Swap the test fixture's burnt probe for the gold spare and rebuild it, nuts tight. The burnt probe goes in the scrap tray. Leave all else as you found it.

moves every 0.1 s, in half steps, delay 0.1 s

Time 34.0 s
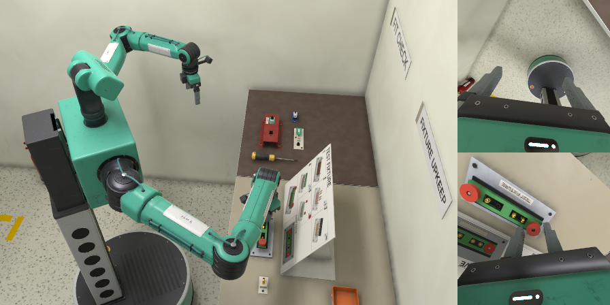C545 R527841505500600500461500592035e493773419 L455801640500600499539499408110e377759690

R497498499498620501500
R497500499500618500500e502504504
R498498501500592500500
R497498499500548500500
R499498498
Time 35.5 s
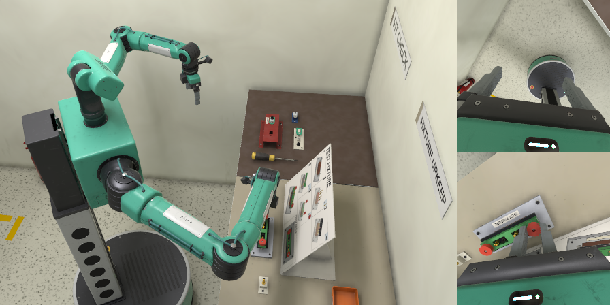C545 R527841505500600500523500597023e493774419 L455801640500600499539500408110e377759690

R500496500502382499500
R500496500503382501500
R500496500503382501500
R500496500503382501500
R500496500502380499500e504490503
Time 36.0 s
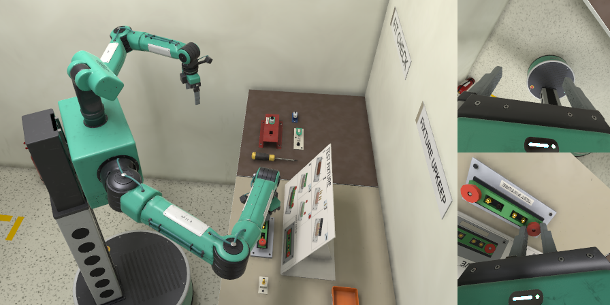C545 R527841505500600500427500568023e493773419 L455801640500600499539500408110e377759690

R500496500502380499500
R500496500501382502500
R498496501501382502500
R498494501503382501500
R498494501503382501500e502496504
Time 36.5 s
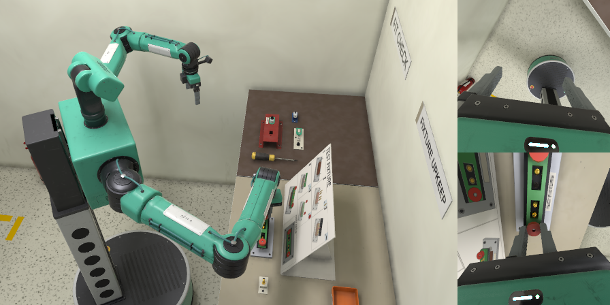C545 R527841505500600500405500469023e493772420 L455801640500600499539499408110e377760690

R498494501502380499500
R498494501502380499500
R498494501502382499500e504492503
R498494501503382501500
R498494501503382501500
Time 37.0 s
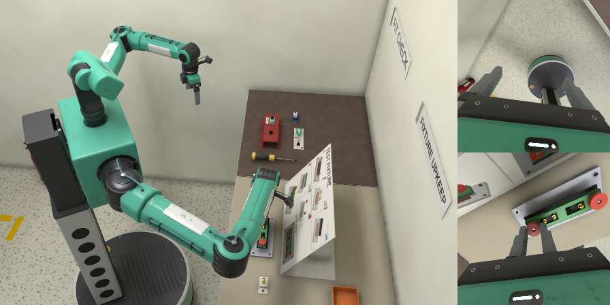C545 R527841505500600500481500402023e493770420 L455801640500600499539500408110e377760690

R498494501503382501500
R498494501502380499500e503496507
R498494501502380499500
R498498501500406500500
R497500499500452500500
